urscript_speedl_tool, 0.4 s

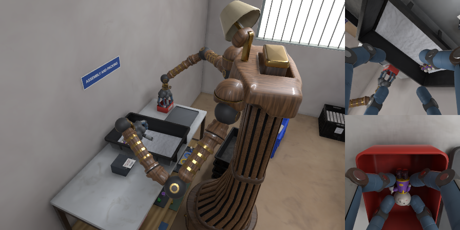R -67 1231 1893, -1 100 0, 34 0 -94, 41, tips 0 -29 179, 29 1 178, 0 31 179, -32 -1 179. L -188 971 1142, 25 76 60, -38 65 -67, 81, tips 0 51 179, 51 0 179, 0 -50 179, -51 0 179. Base. Camera 2067, 0 58 82, 100 0 0

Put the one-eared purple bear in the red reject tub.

speedl(in_tool([0.000, 0.000, 0.000, 0.00, 0.00, 0.00]), a=5) # right
rq_move(192) # right
set_thumb([0.000, -0.006, 0.001]) # right
set_index([0.007, 0.000, 0.000]) # right
set_middle([0.001, 0.009, -0.002]) # right
set_ring([-0.009, -0.001, -0.002]) # right
speedl(in_tool([-0.001, 0.001, 0.000, 0.00, 0.00, 0.00]), a=5) # left
rq_move(148) # left
set_thumb([0.000, 0.000, 0.000]) # left
set_index([0.000, 0.000, 0.000]) # left
set_middle([0.000, 0.000, 0.000]) # left
set_ring([0.000, 0.000, 0.000]) # left
set_base([0.000, 0.000, 0.000])
